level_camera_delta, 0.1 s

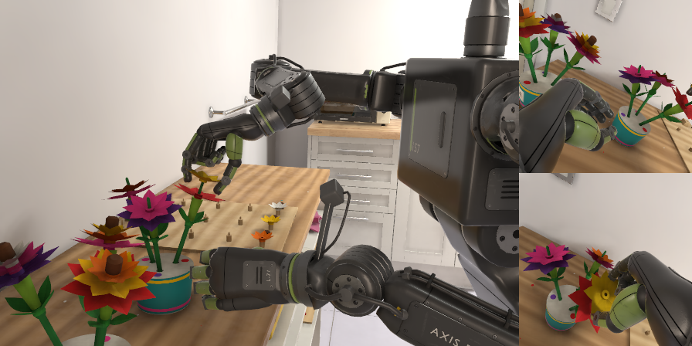R -94 208 809, -34 92 -18, -93 -31 19, 25, tips 14 17 124, 15 72 125, 7 43 70, -10 41 63, -21 40 57. L -52 289 642, -36 40 84, 93 16 32, 11, tips 15 -34 124, 21 -60 125, 4 -60 125, -12 -60 122, -28 -62 109. Base. Camera 419, 0 23 97, 100 -1 0

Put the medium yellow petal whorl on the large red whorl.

R497507499500500500496t500502500i500498500m500500500r500500500l500500500 L500500500500500500499t500500500i500500500m500500500l500500500 B500500500
